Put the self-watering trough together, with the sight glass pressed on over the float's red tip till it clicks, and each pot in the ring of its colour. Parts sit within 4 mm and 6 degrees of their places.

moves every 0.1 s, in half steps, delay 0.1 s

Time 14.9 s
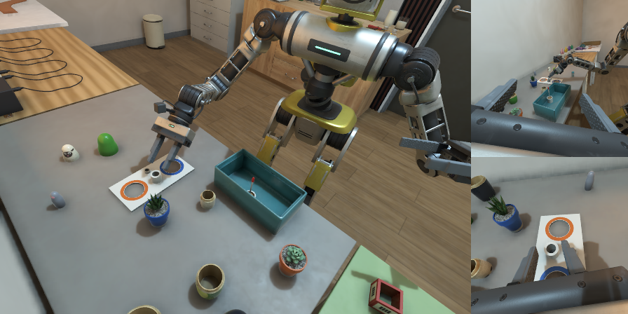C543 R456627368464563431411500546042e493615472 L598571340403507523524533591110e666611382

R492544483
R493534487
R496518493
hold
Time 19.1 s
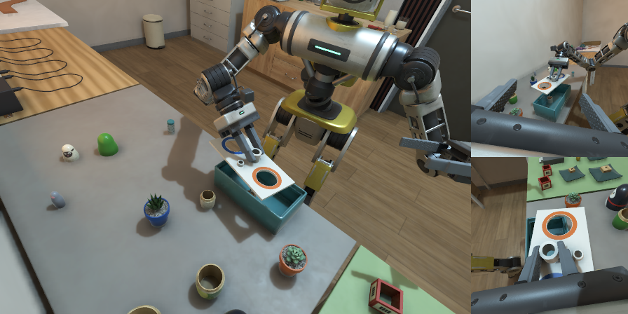C543 R528603360557567452440493420028e487606445 L598570340403507523524533591110e666611382

R527522499500484500500
R511516500500492500500
R503504500
hold
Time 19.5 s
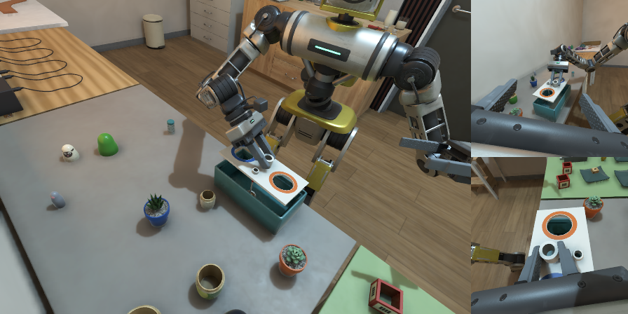C543 R533606360562567458449493414028e488607443 L598571340403507523524533591110e666611382

hold
R500506500
R500514500
R500520500
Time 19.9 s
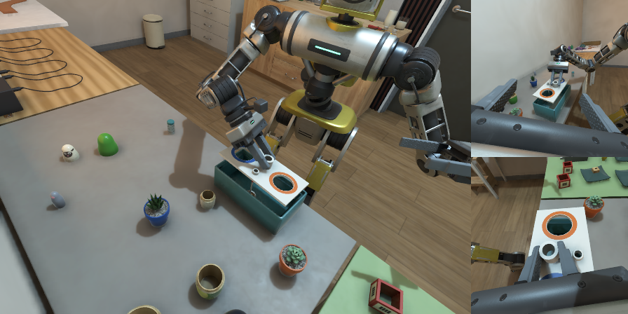C543 R533607360562567458450493414028e488607444 L598571340403507523524533591110e666611382

R497522500
R497522500
R497520500
R497516500
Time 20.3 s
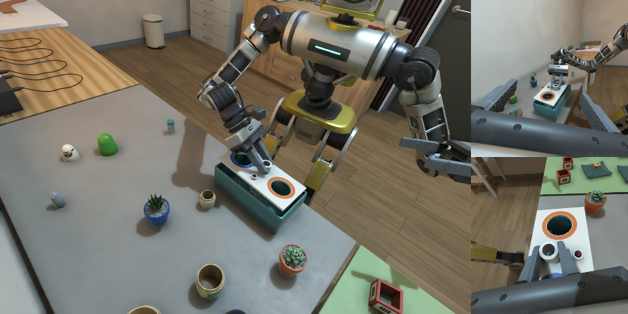C543 R533612360562567458450493414028e489608446 L598571340403507523524533591110e666611382

R499514501
R503512500
R504510499
R506506500
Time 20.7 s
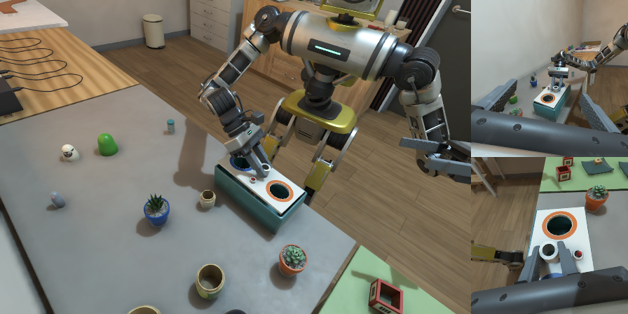C543 R533615360562567458449493414028e490609447 L598571340403507523524533591110e666611382

R504506502
R503506500502500496500
R500508500503500492500
R499508501504500490500
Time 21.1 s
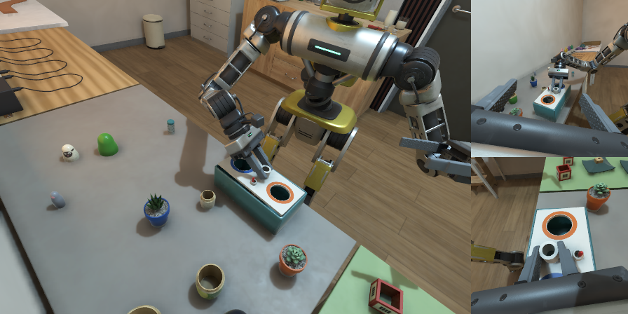C543 R533616360563566459449495414028e490610447 L598571340403507523524533591110e666611382

R497510500504500490500
R497510500
R497510500500500497500
hold
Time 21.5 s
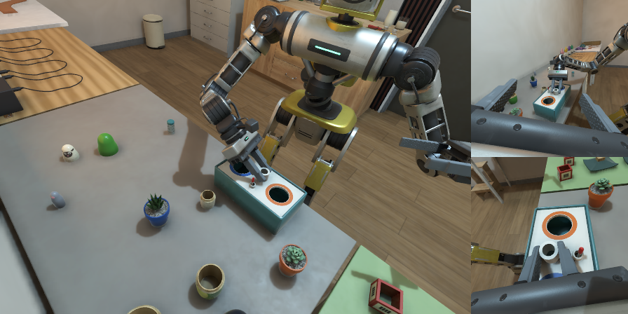C543 R533619360567563460449499414028e491611448 L598571340403507523524533591110e666611382

hold
R499502499500500500511
hold
R500500500
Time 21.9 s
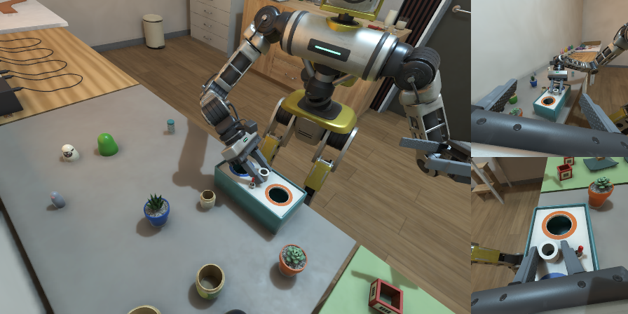C543 R533619360567563461449500414039e491611448 L598571340403507523524533591110e666611382

hold
hold
R494486503
R487468507
R477450516500504500500e483490502
